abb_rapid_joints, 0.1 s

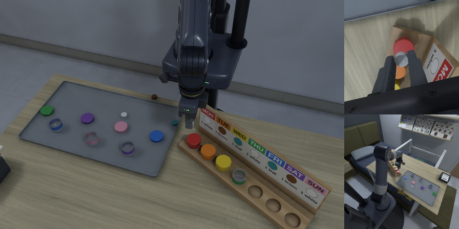R joints -16 32 86 0 62 -81, 495 123 135, 0 0 -100, -99 -11 0, 21. Torso joints 505. Base. Camera 1118 302 871, -63 -24 -74, -34 94 -1
MoveAbsJ [-15.9,32.2,86.0,-0.2,61.6,-80.6], vmax, fine, tool0;
g_MoveTo 21.1;
Set_torso [505.0];
Set_base [0.0,0.0,0.0];

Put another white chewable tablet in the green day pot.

MoveAbsJ [-20.5,36.8,78.7,0.4,63.8,-85.6], vmax, fine, tool0;
g_MoveTo 18.3;
Set_base [0.1,-0.2,0.0];
